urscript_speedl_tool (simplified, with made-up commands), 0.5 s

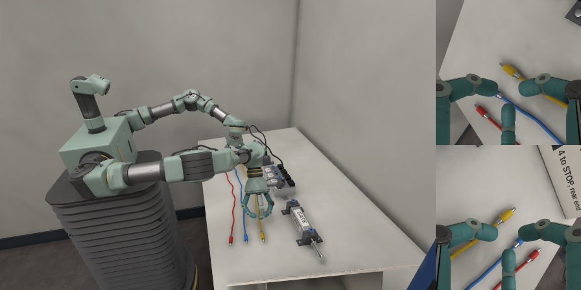R 95 656 591, 2 79 -61, -85 -30 -43, 28, tips 0 -22 132, 19 11 133, -19 11 132. L 23 657 1129, -11 80 59, 92 30 -24, 28, tips 0 22 132, 19 -11 133, -19 -11 133. Base. Camera 718, -5 49 87, 100 9 0

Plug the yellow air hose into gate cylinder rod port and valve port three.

right: speedl(in_tool([0.001, 0.000, 0.045, -0.02, -0.01, 0.03]), a=5)
right: rq_move(204)
right: set_thumb([0.000, 0.000, 0.000])
right: set_index([0.000, 0.000, 0.000])
right: set_middle([0.000, 0.000, 0.000])
left: speedl(in_tool([0.001, 0.001, 0.046, 0.06, -0.02, -0.09]), a=5)
left: rq_move(204)
left: set_thumb([0.000, 0.000, 0.000])
left: set_index([0.000, 0.000, 0.000])
left: set_middle([0.000, 0.000, 0.000])
set_base([0.000, 0.000, 0.000])
